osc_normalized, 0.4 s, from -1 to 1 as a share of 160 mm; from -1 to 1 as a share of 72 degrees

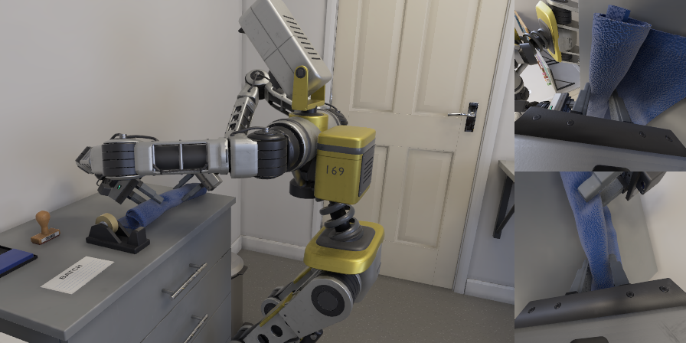R 418 69 41, 60 45 -66, 73 3 69, 32. L 423 180 41, -64 -44 -62, 68 3 -73, 32. Base. Camera -301 916 437, 45 -85 -28, -88 -48 2

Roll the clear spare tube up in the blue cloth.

[0.006, -0.003, -0.012, -0.008, 0.119, 0.002, 0.53, -0.002, 0.002, -0.009, 0.003, -0.123, 0.002, -0.24, 0.000, 0.000, 0.000]
